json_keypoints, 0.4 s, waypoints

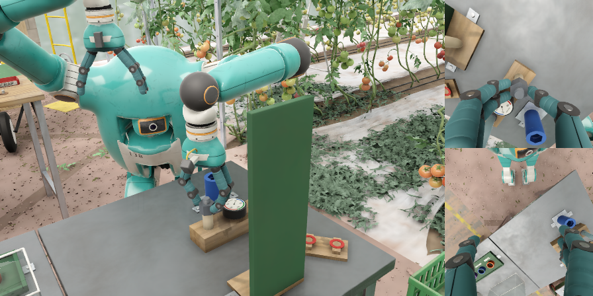R 372 -15 291, 0 0 -100, 0 100 0, 126, tips 0 -75 146, 12 74 147, -12 74 147. L 575 203 100, 0 0 -100, -40 -92 0, 25, tips 0 22 146, 12 -21 147, -12 -19 147. Base. Camera 1272 258 542, -91 -2 -42, -1 100 -4
{"right": {"points": [371.6, -15.6, 410.7, 371.4, -88.5, 290.6, 371.6, 57.6, 290.7], "thumb": [0.0, -74.9, 145.6], "index": [11.5, 73.6, 146.7], "middle": [-11.5, 73.6, 146.7]}, "left": {"points": [574.9, 203.5, 220.3, 565.5, 182.7, 100.3, 583.6, 224.1, 100.2], "thumb": [0.0, 22.1, 145.7], "index": [11.5, -20.9, 146.6], "middle": [-11.5, -19.5, 146.7]}, "base": [0.0, 0.0, 0.000]}

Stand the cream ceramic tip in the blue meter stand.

{"right": {"points": [371.6, -15.6, 410.7, 371.5, -88.5, 290.6, 371.6, 57.6, 290.7]}, "left": {"points": [574.4, 202.9, 232.6, 568.5, 190.2, 112.6, 579.5, 215.3, 112.6], "thumb": [0.0, 9.5, 141.9], "index": [11.5, -11.7, 143.6], "middle": [-11.5, -11.6, 143.6]}, "base": [0.0, -0.1, 0.000]}
